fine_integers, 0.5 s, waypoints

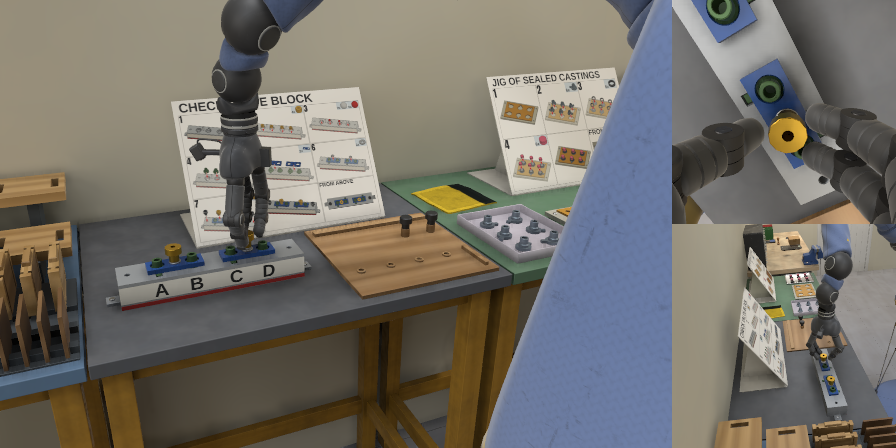R 736 4 94, 1 -1 -100, 58 -82 1, 28, tips 0 -26 177, 15 24 178, -15 25 178. Camera -52 579 520, 65 -65 -39, -71 -70 0
73564,363,9401,29846,9483,98,2788,0,-2585,17650,1517,2439,17787,-1517,2466,17780

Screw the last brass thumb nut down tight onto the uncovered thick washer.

73535,285,9509,24040,20044,60,1737,0,-1662,17659,1517,2229,17791,-1517,1580,17791
